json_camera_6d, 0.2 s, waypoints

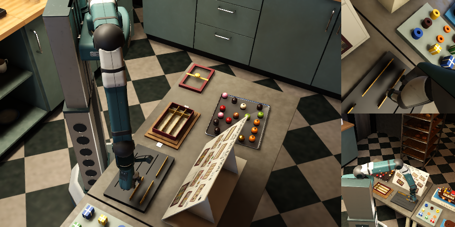R -134 259 1380, 27 19 94, -39 92 -7, 0, tips 31 46 122, 20 38 69, 5 48 120. Base. Camera 1231, 2 -70 -71
{"arm": {"position": [-0.134, 0.259, 1.380], "rotation": [0.881, 0.348, -0.321, -0.388, 0.919, -0.070], "gripper": 0.000, "thumb": [0.031, 0.046, 0.122], "index": [0.020, 0.038, 0.069], "middle": [0.005, 0.048, 0.120]}, "base": [0.000, 0.000, 0.000]}

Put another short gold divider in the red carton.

{"arm": {"position": [-0.134, 0.260, 1.381], "rotation": [0.881, 0.346, -0.321, -0.387, 0.919, -0.073], "gripper": 0.000, "thumb": [0.031, 0.047, 0.121], "index": [0.020, 0.037, 0.069], "middle": [0.005, 0.048, 0.120]}, "base": [0.000, 0.000, 0.000]}
